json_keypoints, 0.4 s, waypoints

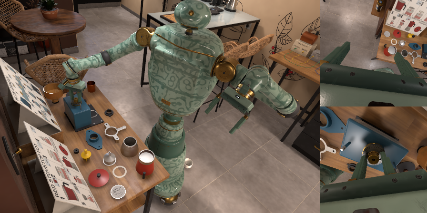R 411 -437 163, 0 0 -100, 34 -94 0, 35. L 378 343 464, 62 -22 -75, -29 -96 4, 110. Base. Camera 1052 425 1005, -69 -35 -63, -54 83 14
{"right": {"points": [411.7, -437.4, 282.5, 402.2, -411.5, 162.6, 420.8, -462.8, 162.4]}, "left": {"points": [303.2, 369.3, 553.8, 358.6, 280.4, 466.3, 396.6, 404.6, 460.7]}, "base": [0.0, 0.0, 0.000]}

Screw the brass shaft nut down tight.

{"right": {"points": [411.1, -437.9, 282.6, 407.6, -428.3, 162.6, 414.3, -447.1, 162.5]}, "left": {"points": [302.9, 369.7, 554.0, 358.1, 280.8, 466.4, 396.1, 405.0, 460.7]}, "base": [0.0, 0.2, 0.001]}
